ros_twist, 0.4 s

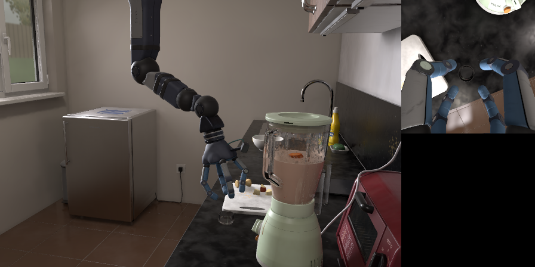R 86 -297 902, 9 -32 -94, -86 45 -23, 62, tips 0 -39 147, 39 0 146, 0 39 147, -39 0 147. Base. Camera -566 -1031 1271, 59 78 -20, 80 -60 1

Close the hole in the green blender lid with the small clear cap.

twist: {linear: {x: 0.002, y: 0.027, z: -0.072}, angular: {x: 0.02, y: 0.02, z: 0.03}}
gripper: {position: 0.062}
thumb: {thumb_x: 0.000, thumb_y: 0.000, thumb_z: 0.000}
index: {index_x: 0.000, index_y: 0.000, index_z: 0.000}
middle: {middle_x: 0.000, middle_y: 0.000, middle_z: 0.000}
ring: {ring_x: 0.000, ring_y: 0.000, ring_z: 0.000}
cmd_vel: {linear: {x: 0.000, y: 0.000}, angular: {z: 0.000}}
